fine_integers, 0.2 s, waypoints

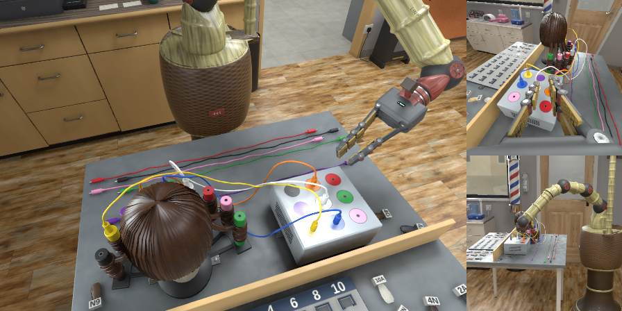R 676 237 204, 27 -85 -45, -94 -34 8, 22. Base. Camera 1037 -115 674, -66 14 -74, 23 97 -2
67641,23687,20389,18585,-12263,10727,2210,0,0,0

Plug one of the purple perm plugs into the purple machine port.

63958,27249,20214,20687,-15112,6244,2210,-5,-2,0
